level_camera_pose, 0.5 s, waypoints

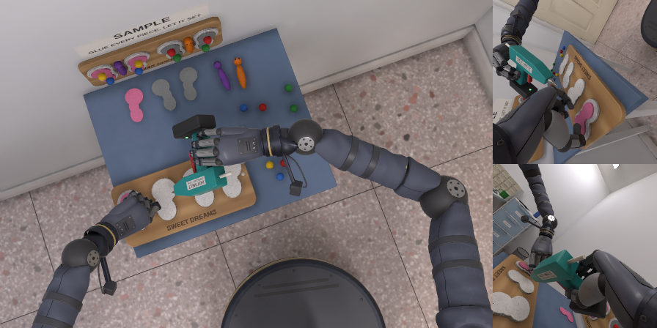R -94 1226 192, -71 70 5, -69 -69 -24, 22, tips 15 26 125, 20 64 125, 4 63 125, -12 61 122, -29 60 109. L -260 1350 96, -17 87 46, -94 0 -34, 18, tips 17 -24 106, 17 -70 108, 6 -43 73, -10 -40 64, -22 -40 57. Base. Camera 2164, 0 99 14, 100 0 0
R477807298429570505431431476022t500500500i500500500m500500500r500500500l500500500 L435838274483587546406500466018t500500500i500500500m500500500r500500500l500500500 B500500500

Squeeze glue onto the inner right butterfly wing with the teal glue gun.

R474811296428570505431431476007t498534487i500484494m500492496r501495498l500499500 L439836287492597522406500466019t500501500m500500501r500500501l500500502
